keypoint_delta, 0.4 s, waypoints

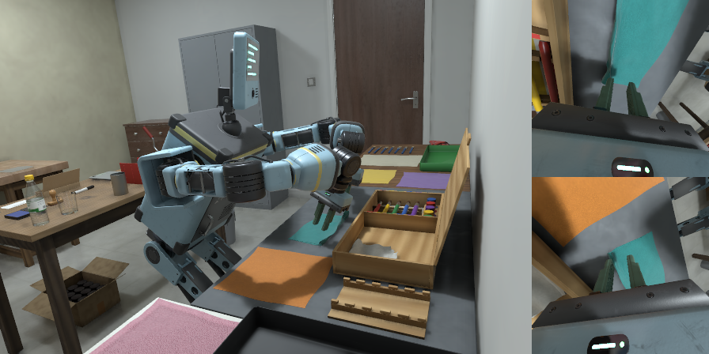R 127 424 1029, -34 93 16, -66 -35 66, 24. L 221 415 1212, -20 97 13, -87 -24 44, 24. Base. Camera 495, -2 25 97, 100 9 0

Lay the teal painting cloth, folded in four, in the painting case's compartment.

R462474478524503489520512490 L445488499558518483540497455 B500500500
